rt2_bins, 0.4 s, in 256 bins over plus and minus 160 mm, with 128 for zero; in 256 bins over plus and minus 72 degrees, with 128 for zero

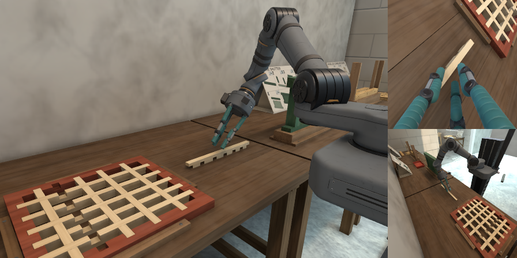R 544 19 62, 0 67 -74, 1 74 67, 31. Base. Camera -51 684 397, 70 -64 -31, -67 -74 1

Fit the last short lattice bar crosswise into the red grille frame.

0 129 128 106 127 128 128 193 128 128 128
